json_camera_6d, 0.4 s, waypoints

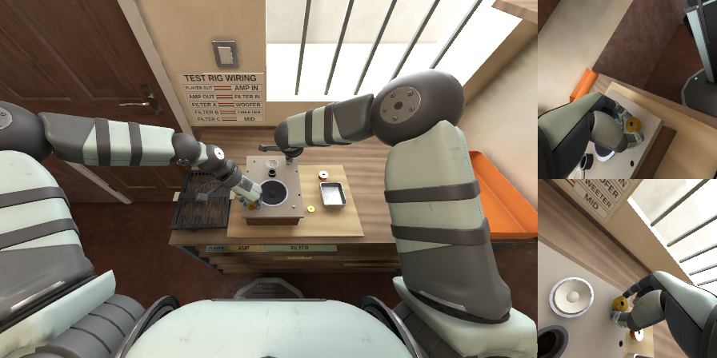R 79 -76 673, 0 57 82, 33 -78 54, 16, tips 13 19 104, 12 60 106, 5 37 62, -8 34 55. L -56 84 564, -1 57 82, -96 -23 15, 15, tips 12 -20 104, 12 -60 105, 5 -36 62, -8 -34 56. Base. Head 0 55. Camera 636, 0 -57 -82
{"right": {"position": [0.079, -0.076, 0.673], "rotation": [-0.945, -0.271, 0.183, 0.327, -0.777, 0.538], "gripper": 0.016, "thumb": [0.013, 0.019, 0.104], "index": [0.012, 0.060, 0.106], "middle": [0.005, 0.037, 0.062], "ring": [-0.008, 0.034, 0.055]}, "left": {"position": [-0.056, 0.084, 0.564], "rotation": [-0.274, 0.786, -0.554, -0.962, -0.228, 0.151], "gripper": 0.015, "thumb": [0.012, -0.020, 0.104], "index": [0.012, -0.060, 0.105], "middle": [0.005, -0.036, 0.062], "ring": [-0.008, -0.034, 0.056]}, "base": [0.000, 0.000, 0.000], "head": [0.002, 0.960]}

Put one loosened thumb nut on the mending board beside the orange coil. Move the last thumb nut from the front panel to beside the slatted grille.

{"right": {"position": [0.079, -0.076, 0.675], "rotation": [-0.634, -0.637, 0.439, 0.773, -0.521, 0.362], "gripper": 0.016, "thumb": [0.012, 0.020, 0.104], "index": [0.012, 0.060, 0.106], "middle": [0.005, 0.036, 0.062], "ring": [-0.008, 0.034, 0.055]}, "left": {"position": [-0.054, 0.084, 0.563], "rotation": [-0.737, 0.554, -0.388, -0.676, -0.603, 0.424], "gripper": 0.016, "thumb": [0.012, -0.019, 0.104], "index": [0.012, -0.059, 0.105], "middle": [0.005, -0.036, 0.062], "ring": [-0.008, -0.034, 0.056]}, "base": [0.000, 0.000, 0.000], "head": [0.002, 0.959]}
